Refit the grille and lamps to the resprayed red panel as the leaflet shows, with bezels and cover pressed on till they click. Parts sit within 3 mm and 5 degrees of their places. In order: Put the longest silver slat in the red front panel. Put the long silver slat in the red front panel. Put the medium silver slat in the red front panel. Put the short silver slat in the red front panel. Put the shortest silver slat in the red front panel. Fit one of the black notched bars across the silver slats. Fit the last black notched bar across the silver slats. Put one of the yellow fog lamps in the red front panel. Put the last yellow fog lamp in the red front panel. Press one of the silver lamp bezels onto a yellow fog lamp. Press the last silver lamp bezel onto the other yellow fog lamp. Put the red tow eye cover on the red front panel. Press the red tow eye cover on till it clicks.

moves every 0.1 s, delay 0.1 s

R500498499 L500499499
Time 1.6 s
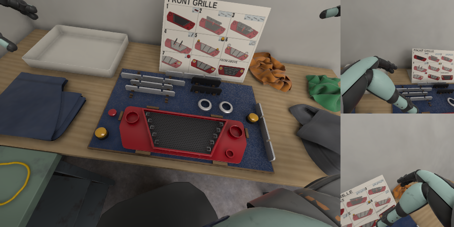C559 R574525321455554571585502553081t513490603i518589604m503590605e628546257 L434537310577562514514505401081t513510603i518411604m503411605e369558233 E481547

R500495498e501494496 L500494498e497486493
R501487496501500500500e503483490 L501486497501500500500e494463482
R501479495e503473487 L501479496e496453478
R500478496e503469488 L500478496e500456483
R500483499e502474492 L499483499e501466489
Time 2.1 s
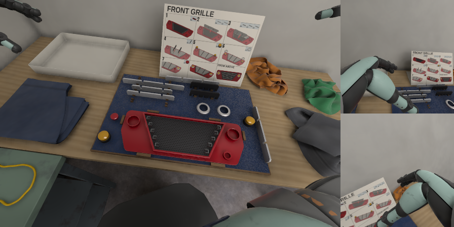C557 R573525323455554571585501553081t513490603i518589604m503590605e628547257 L433537312577562515514506401081t513510603i518411604m503411605e367551230 E481547

R499493503499500500500e501484496 L498493502e501479494
L498500503499500500500e500490497
Le500498500
hold
hold
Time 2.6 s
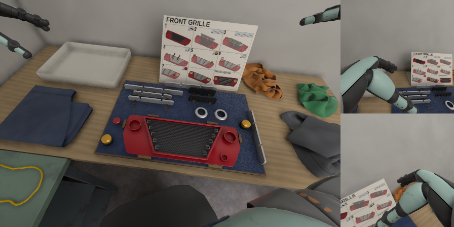C556 R571528327455555571585502553081t513490603i518589604m503590605e628544257 L432540316577562514514505401081t513510603i518411604m503411605e366545228 E481547

hold
B499500495
B497500483
B494501468
B491501455
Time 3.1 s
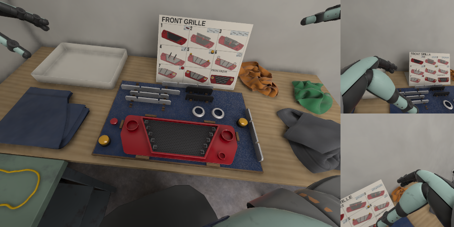C556 R572528327455555571585502553081t513490603i518589604m503590605e627544259 L432540315577562514514505401081t513510603i518411604m503411605e366545227 E481547

B488501443
B487502436
B487502432
B487502434
B488502439
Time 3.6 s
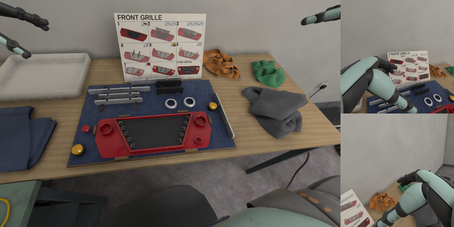C556 R571528327455554571585502553081t513490603i518589604m503590605e626544262 L432539315577562514514505401081t513510603i518411604m503411605e365545226 E481547

B490501448
B492500461
B495500477
B498500491
hold
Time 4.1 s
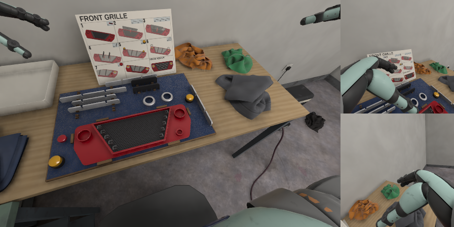C556 R571528327455554571585502553081t513490603i518589604m503590605e627544259 L432539316577562514514505401081t513510603i518411604m503411605e365546229 E481547

hold
hold
hold
hold
hold
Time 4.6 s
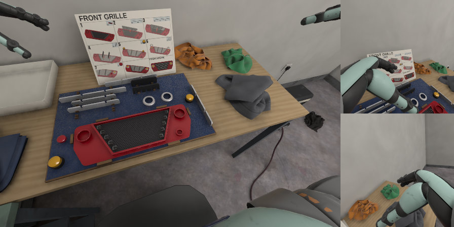C556 R571528327455554571585502553081t513490603i518589604m503590605e628544257 L432540315577562514514505401081t513510603i518411604m503411605e366545228 E481547

L500499499
hold
hold
E504499
E523494
E549486
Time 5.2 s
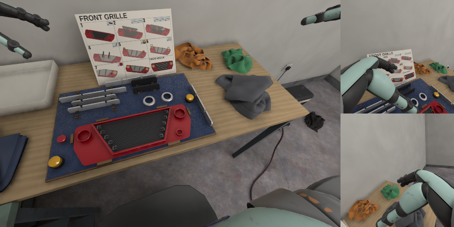C556 R572528327455554571585502552081t513490603i518589604m503590605e628544257 L432540316577562514514505401081t513510603i518411604m503411605e366545229 E481547

E568481
E567481
E546487
hold
hold
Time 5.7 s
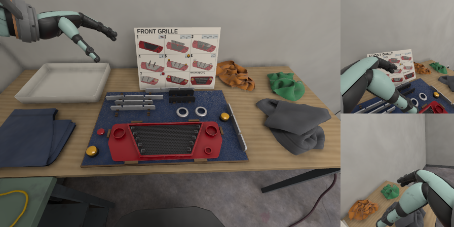C552 R595529302475554580596502528081t513490603i518589604m503590605e631545220 L458541328578562493487505401081t513510603i518411604m503411605e371547262 E497542

hold
hold
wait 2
L499499500
L496507509501498502500
L486529530503494507500
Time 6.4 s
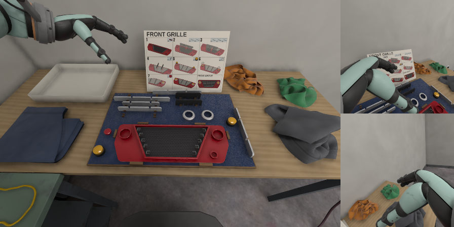C551 R599529297480554581597502523081t513490603i518589604m503590605e630545213 L462541331577563490483506402081t513510603i518411604m503411605e373547268 E500541

L473559553505489515500
L461586565506487523500
L454602559505488529500
L455598542503491530500
L465574523502495524500
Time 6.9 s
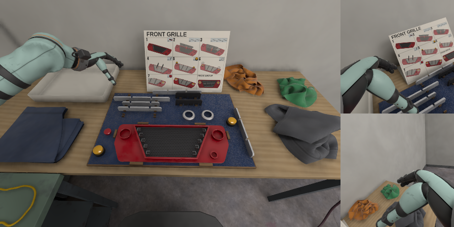C551 R599529297480554581597502523081t513490603i518589604m503590605e630545213 L446578357554584506497509400081t513510603i518411604m503410605e377559273 E500541

L481539508502498515500
L493512501
L499501499
hold
hold
